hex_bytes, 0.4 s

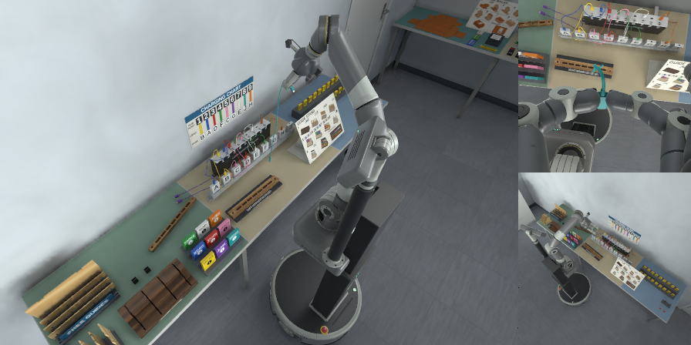R 124 677 1034, -35 89 29, 61 -2 79, 5, tips 0 -17 159, 30 95 176, 0 11 161, -30 95 177. Base. Camera 1442, 0 76 65, 100 0 0

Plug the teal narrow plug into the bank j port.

800800800800800800FFF8008008008008008008008008008008008008B77FC761
